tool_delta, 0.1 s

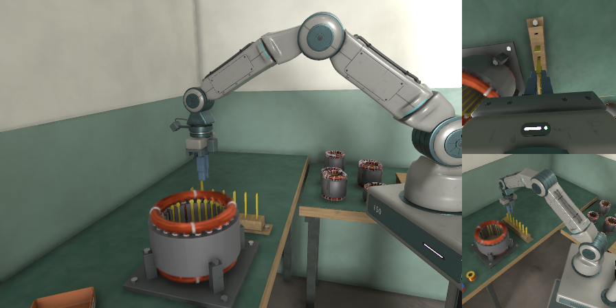R -94 302 868, -1 100 0, 34 0 94, 9. Base. Camera 459, -1 27 96, 100 4 0

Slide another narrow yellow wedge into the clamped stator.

R500493450500500514491 B500500500
